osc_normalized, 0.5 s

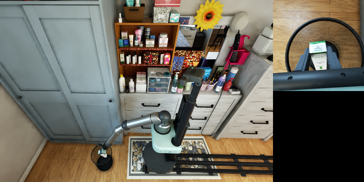R 723 48 368, 55 7 -83, 14 -99 1, 34. Base. Camera 264 768 1961, 3 -76 -65, -100 -3 0

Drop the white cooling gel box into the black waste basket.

[0.000, -0.004, 0.000, 0.001, -0.004, 0.000, 0.57, 0.000, 0.000, 0.000]
